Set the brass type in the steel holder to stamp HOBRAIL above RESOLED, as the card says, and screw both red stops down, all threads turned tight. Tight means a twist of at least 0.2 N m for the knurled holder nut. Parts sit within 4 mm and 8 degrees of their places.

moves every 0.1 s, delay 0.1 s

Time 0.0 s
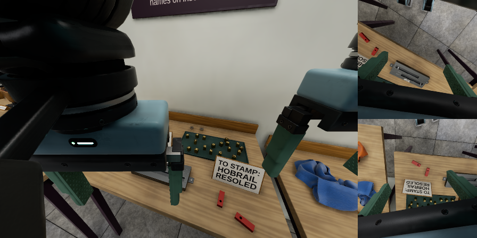C530 R547537277501600500400501500110e617507261 L483543271500600500400500501110e407503278 E500530

hold
B500500504
B500500513
B500500526
B500500539
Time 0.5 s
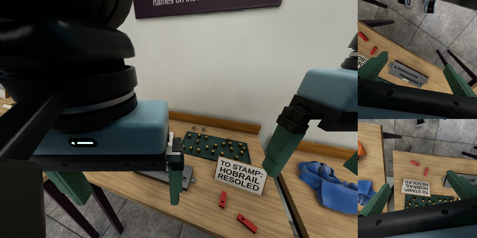C530 R547537277501600500400501500110e617507262 L483543271500600500400500501110e407503278 E500530

B500500550
B500500558
B500500566
B500500571
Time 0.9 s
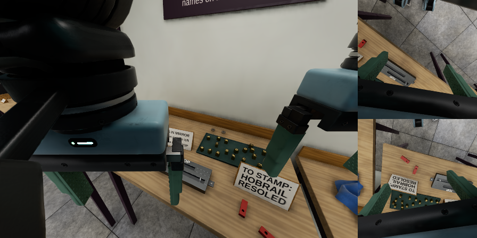C530 R547537277501600500400501500110e617507261 L483543271500600500400500501110e407503278 E500530

B500500575
B500500575
B500500573
B500500568
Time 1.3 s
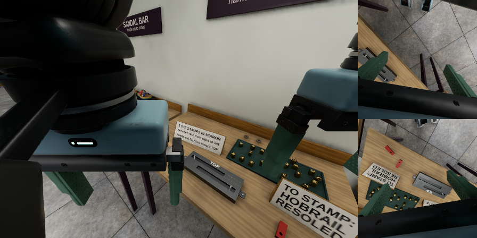C530 R547537277501600500400501500110e617507261 L483543271500600500400500501110e407503278 E500530

B500500562
B500500555
B500500544
B500500532
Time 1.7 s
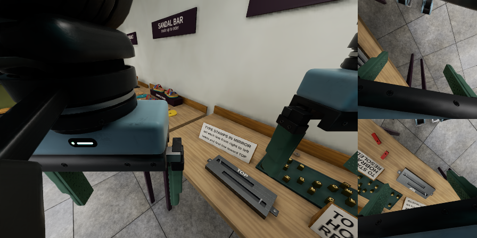C530 R547537277501600500400501500110e617507261 L483543271500600500400500501110e407503278 E500530

B500500520
hold
hold
B500500500
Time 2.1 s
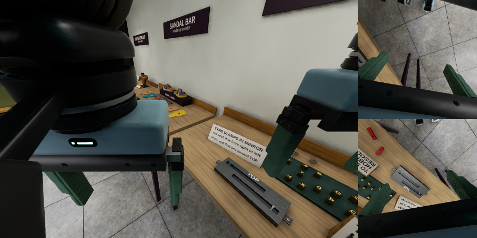C530 R547537277501600500400501500110e617507261 L483543271500600500400500501110e407503278 E500530

E495501
E484503
E477505
E481504
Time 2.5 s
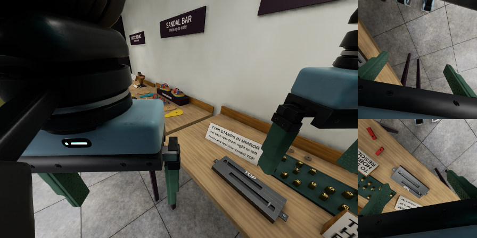C531 R544536280501600500400501495110e616506267 L481543270500600500400500496110e405503273 E497530

hold
hold
hold
hold
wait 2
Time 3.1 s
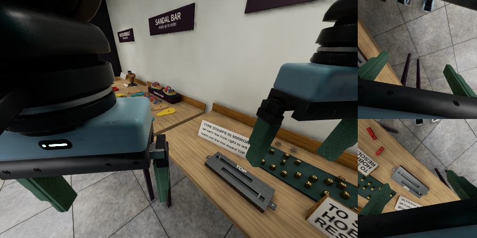C531 R542536281501600500400501491110e614506272 L479542270500600500400500492110e403503270 E495531

R507504504500501500460 L491500504
R517508509500503500460 L481500509
R529513516500505500460 L468500515
R538517522500507500460 L457500521e465517487
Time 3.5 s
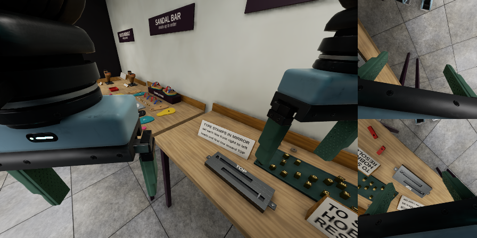C531 R549539285500600500400500495079e619511270 L472542274500600500400500492110e396506268 E495531

R543519525500507500460 L451501523e463520484
R543518524500507499462 L451500523e466520483
R544518524500508499500 L450500523e470520483
R544519524501508500500 L450500523e474513479
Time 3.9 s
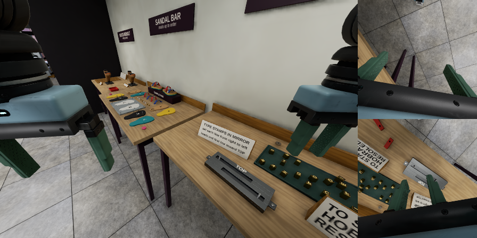C531 R568548296500600499400500507027e630523264 L450542284501600500400501492110e381515261 E495531

R545522525501507500500 L450501524e476509476
R545526525500507499500 L451500523500500501500e481509480
R543529524500508499500 L456500521e485511486
R544534525501508500500 L462500518e489506488
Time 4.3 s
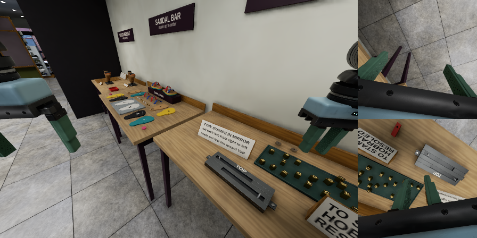C531 R587559306500600499402500518027e637533256 L429542294501600500400501492110e372520252 E495531

R544538525501507500500 L475500512e494499490
R545542525501507499500 L489499505e498497494
R544544525501508499500 Le500498498
R544545525501508500500 L500500501
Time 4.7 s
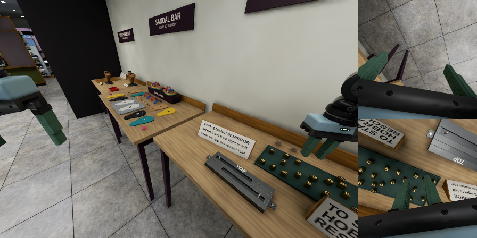C531 R606576317500600499404500529027e641540251 L423542297500600500400500492110e370520249 E495531

R543545525500507500500
R542544524500507500500
R537538522501506499500
R530530518501505499500
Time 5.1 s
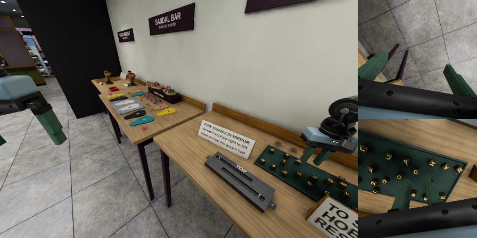C531 R625595327500600499408500539027e640544252 L423542297500600500400500492110e370520249 E495531

R516516511501503500500e499498505
R505506505e499497502
hold
R500500501
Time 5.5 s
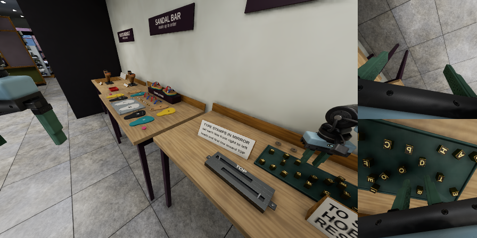C531 R629599329500600499409500541027e640544254 L423542297500600500400500492110e370520249 E495531

hold
hold
E498501
E482504
E453511
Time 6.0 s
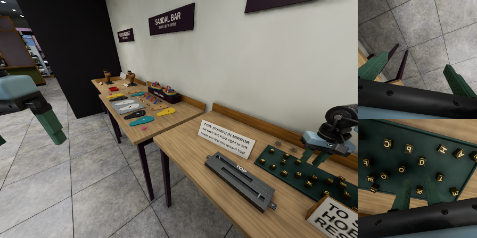C531 R629599330500600500409500541027e640544255 L422542297500600500400500491110e370519249 E495531

E419518
E390524
E375528
E376527
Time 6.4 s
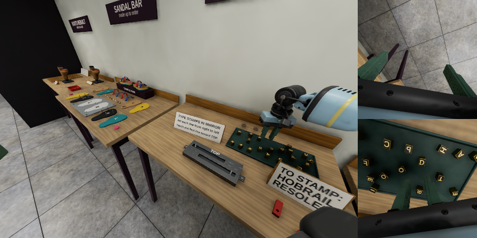C536 R586598369500600500400500507027e622542302 L403540267500600500409500458110e371518204 E475535

E394523
E426516
hold
hold
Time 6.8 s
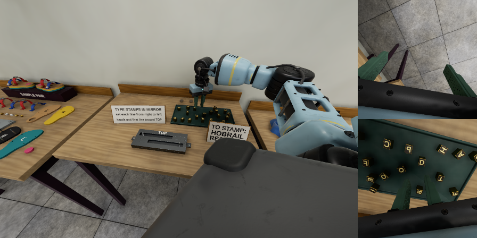C541 R518595393500600500407500464027e579540348 L396538223500600500436500423110e393516153 E450541

hold
hold
hold
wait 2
R495501493500509500500
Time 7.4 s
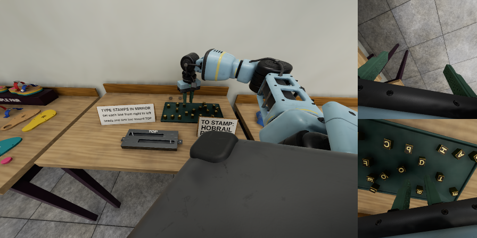C542 R512595394500600500408500461027e575540350 L396538220500600500438500421110e396516149 E448541

R489503485500520500500
R482507477500530500500
R477511471500538501500
R478514472500536501500
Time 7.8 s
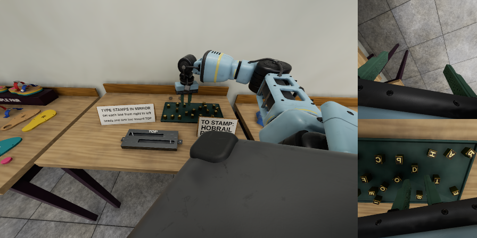C542 R506597386500600500400500494027e574541351 L396538220500600500438500421110e396516149 E448541

R484514478500529500500
R490510486500519500500
R496504494
hold
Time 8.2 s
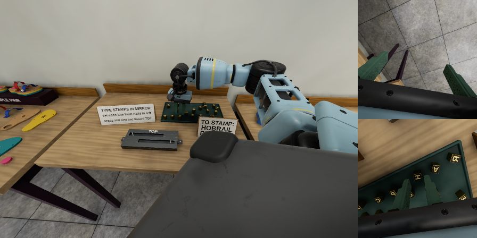C542 R501602378500600500405500531027e572542351 L396538220500600500438500421110e396516149 E448541

hold
R500503500
R500507500
R501512500
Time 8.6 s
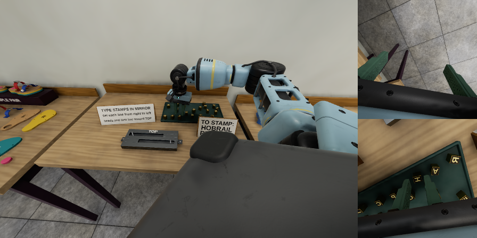C542 R500604378500600500405500531027e572542351 L396538220500600500438500421110e396516149 E448541

R501515499
R500514500
R500509500500500500473
R500504500
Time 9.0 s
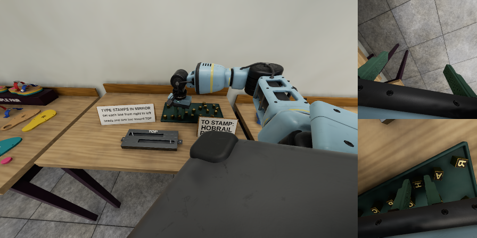C542 R501609378500600500405500531019e572543352 L396538220500600500438500421110e396516149 E448541

hold
R500501500
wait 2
R500500500
R500494500e500495500
R500486499500501500500
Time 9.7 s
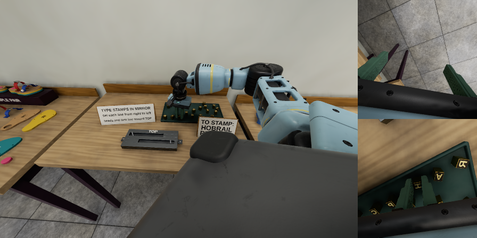C542 R501609378500600500405500531017e572543352 L396538220500600500438500421110e396516149 E448541

R497479497500504500500
R494477492500509500500
R485480480500522500500
R478486468499536500500
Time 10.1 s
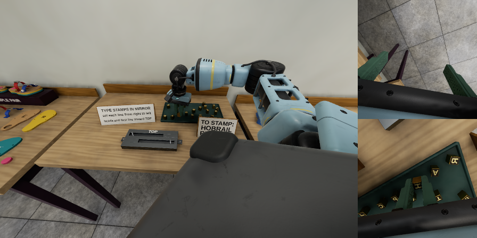C542 R499601375500600500409500541017e571541352 L396539220500600500438500421110e396516149 E448541

R474492462499541500500
R473495462500543501500e482493504
R474499462500543501500e479492504
R474502462499543501500e476493504
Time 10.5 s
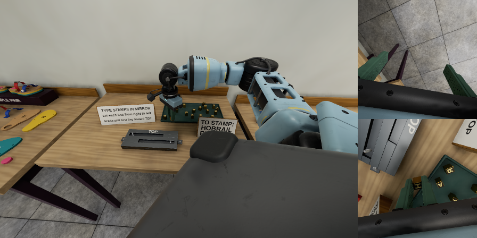C542 R487598359500600501449499586017e563538354 L396539220500600500438500421110e396516149 E448541

R475505463499541500500
R480505471499532500500
R487505481500522500500
R494503491500512501500
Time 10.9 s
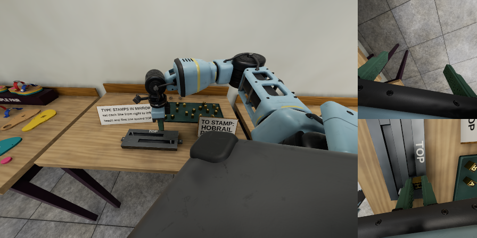C542 R478599345501600500500500600017e553536355 L397538220500600500438500421110e396515149 E448541

hold
hold
R500503500
R500506500500501500500
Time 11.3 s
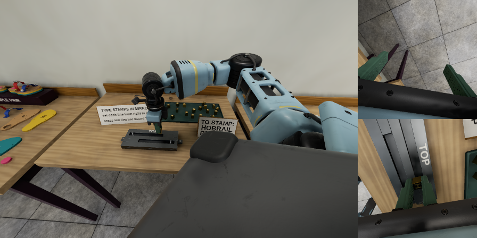C542 R477599344500600500507500600017e553537355 L397538220500600500438500421110e396515149 E448541

R500510501
R500513501
R500513500
R500512500
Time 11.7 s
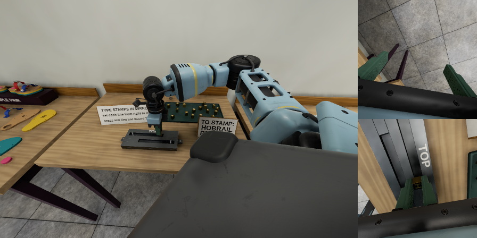C542 R477604344500600500507500600017e553539355 L397538220500600500438500421110e396515149 E448541

R502509500
R504511500
hold
R505510499
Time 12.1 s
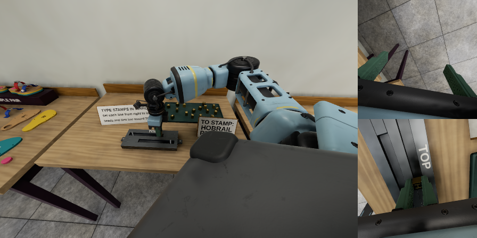C542 R477605345499600500507500600018e553539355 L396538220500600500438500421110e396516149 E448541

hold
hold
hold
R502506500
R501503500
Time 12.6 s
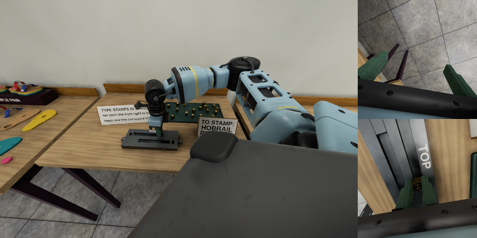C542 R477606345498600501508500600017e553539355 L396538220500600500438500421110e396516149 E448541

R499500501
R498497501
R498498501
R499502500
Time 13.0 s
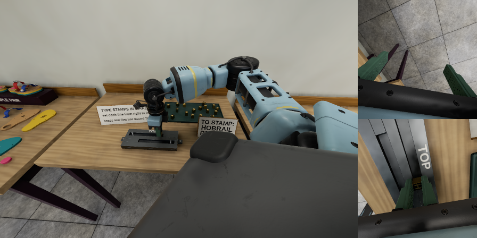C542 R477605344500600500507500600017e552539355 L397538220500600500438500421110e396515149 E448541

R500506500
R501507500 L500500500
R503506499
R504503498
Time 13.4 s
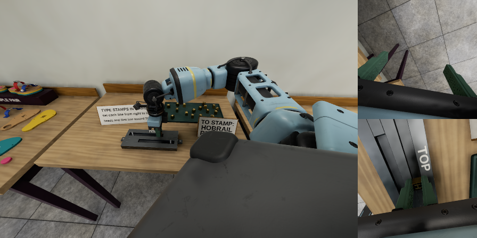C542 R477607345500600501507499600017e552540355 L397538220500600500438500421110e396515149 E448541

R504501498
R503500498
hold
hold
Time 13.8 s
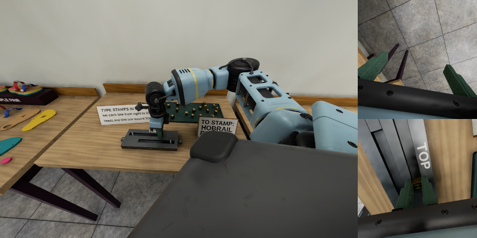C542 R478608345500600501507499600017e554540355 L397538220500600500438500421110e396515149 E448541

hold
R500500499499500499510
hold
R500500499
hold
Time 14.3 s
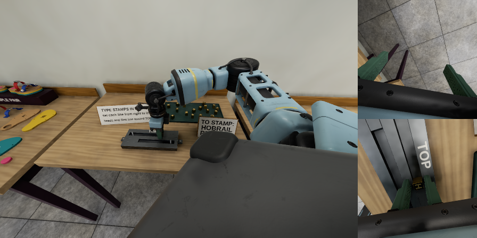C542 R478608344500600500507500600027e553540355 L397538220500600500438500421110e396515149 E448541

R501495501
R502486503500499500500e504491499
R510482511500495500500
R522487523500489500500
R533493533500484500500
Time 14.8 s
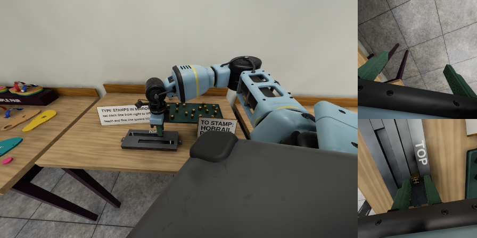C542 R481604348500600500502500600027e559539354 L396539220500600500438500421110e396516149 E448541

R538492540500481500500
R541493542501480500500
R542495542501480500500
R542497543500479499500
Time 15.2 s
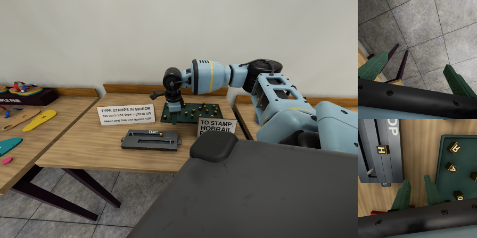C542 R498600365500600500474500596027e575542350 L396539220500600500438500421110e396516149 E448541

R542500543500479499500
R542503543501479500500
R541505542501479500500
R540506541501480499500
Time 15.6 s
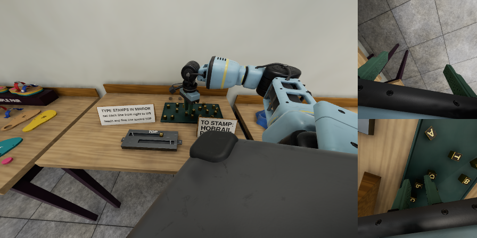C542 R516601384499600500445500584027e585544347 L396539220500600500438500421110e396516149 E448541

R538506539501481499500
R530505530500484499500
R518504518500490499500
R508502509
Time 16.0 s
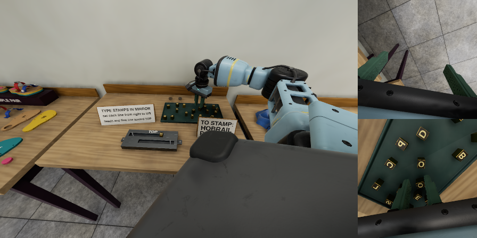C542 R531603398500600499426500567027e586545346 L396539220500600500438500421110e396516149 E448541

R502500503501499500500
hold
hold
R499503500
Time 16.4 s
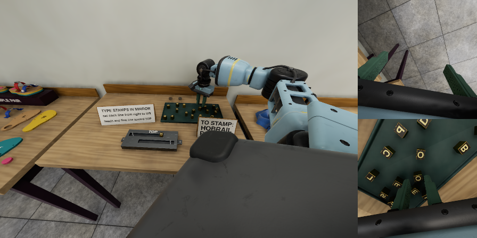C542 R532603400500600500425500566027e586545346 L396539220500600500438500421110e396516149 E448541

R499507500
R499512500
R500515500
R500513500
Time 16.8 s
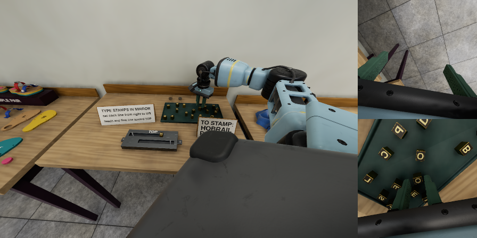C542 R532607400500600500425500566027e586545346 L396539220500600500438500421110e396516149 E448541

R500509499500500500473
hold
R500501500
hold
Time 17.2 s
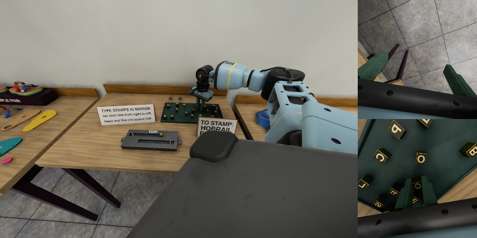C542 R532610400500600500425500566017e586546346 L396539220500600500438500421110e396516149 E448541

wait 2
R500499500
R500493500
R499486500
R497480498500502500500
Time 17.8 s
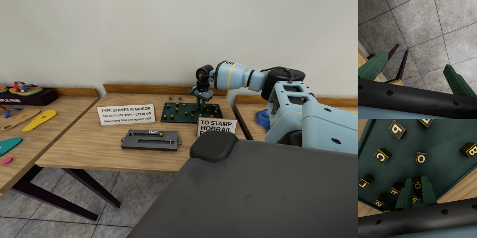C542 R532608400500600500425500566017e586545346 L396539220500600500438500421110e396516149 E448541

R493478493500504500500
R480483482500509500500
R468490470500514500500
R460493463499517500500
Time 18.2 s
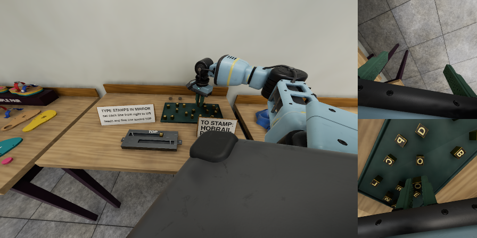C542 R526601394500600501432500573017e585544346 L396539220500600500438500421110e396516149 E448541

R457493460499519501500
R457494459499520501500
R456495459500520501500e477494510
R457498460500520500500e473493510
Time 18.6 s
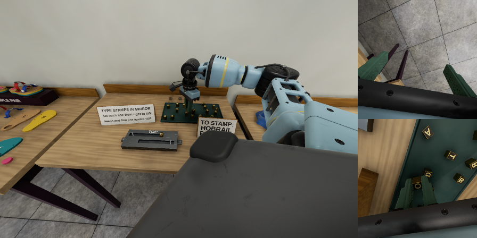C542 R507598377500600500455500589017e578543350 L396539220500600500438500421110e396516149 E448541

R456500459499520500500e470496510
R457504459499520501500e467497509
R456505459499520501500e462498509
R458505461500519501500e460497507
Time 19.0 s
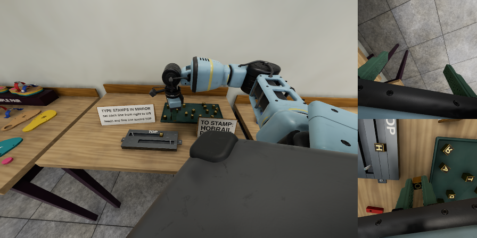C542 R488599359500600500484500599017e562542354 L396539220500600500438500421110e396516149 E448541

R463505464500518500500
R472502474500513501500
R484504484499507500500
R493501494499503500500
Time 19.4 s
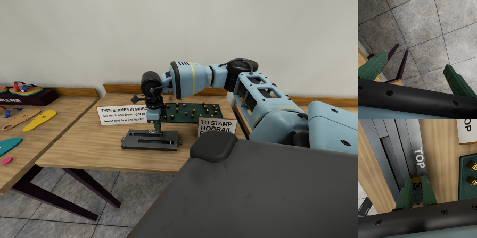C542 R474600346500600501506499600017e550541355 L396539220500600500438500421110e396516149 E448541

hold
hold
hold
R501503501
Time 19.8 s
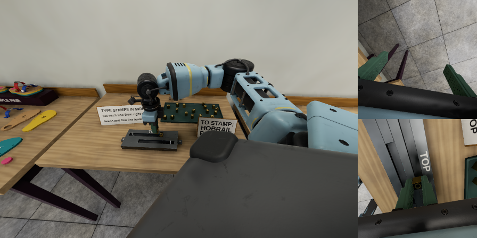C542 R473600345500600500507500600017e549541355 L396539220500600500438500421110e396516149 E448541

R501506502500499500500
R501511502
R500514501
R500514501
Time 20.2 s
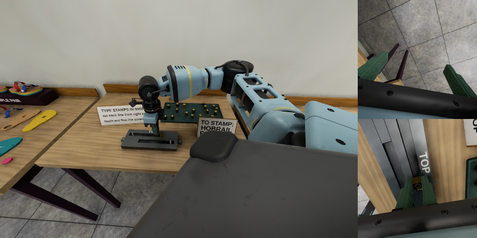C542 R473605345500600500506500600017e549543355 L396539220500600500438500421110e396516149 E448541

R500511500
R502508500
R503506500
R503503500
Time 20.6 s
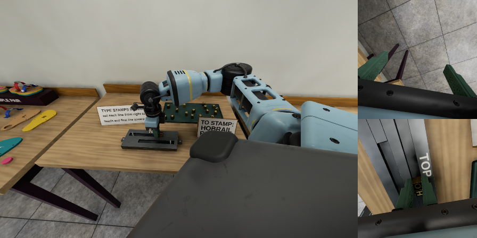C542 R474608345500600500506500600017e550544355 L396539220500600500438500421110e396516149 E448541

R503502500
hold
hold
R501503500500500500510
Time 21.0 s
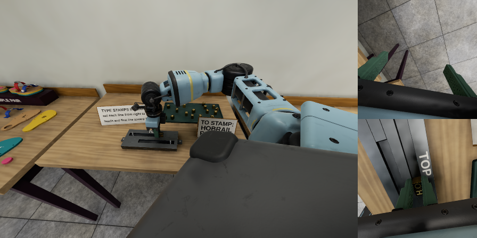C542 R474608345500600500507500600017e550544355 L396539220500600500438500421110e396516149 E448541

hold
hold
hold
R500498501
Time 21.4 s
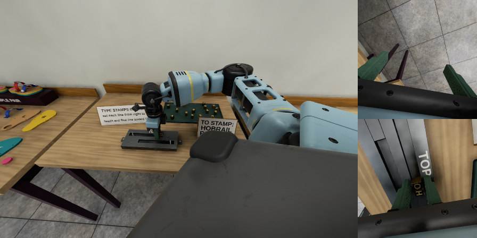C542 R475609345500600500507500600027e550544355 L396539220500600500438500421110e396516149 E448541

R501490502500501500500
R504482507500505500500
R511484520500515500500
R519489535500525500500e520494498
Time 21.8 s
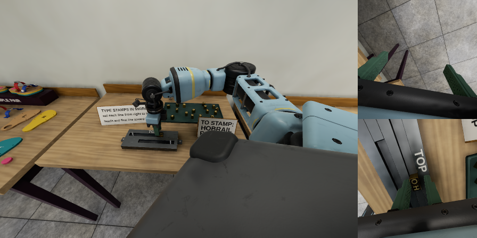C542 R477603350500600500517500599027e554543355 L396539220500600500438500421110e396516149 E448541

R524492546500532500500e523494497
R526492552500537500500
R527495553500539499500
R528497553500539499500
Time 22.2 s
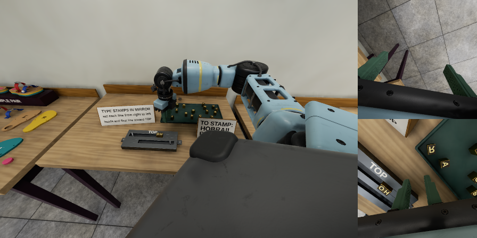C542 R488601371500600499565500576027e562543354 L396540220500600500438500421110e396516149 E448541

R528500552501538500500
R528502552501538500500
R528505552500538500500
R527506552500537500500
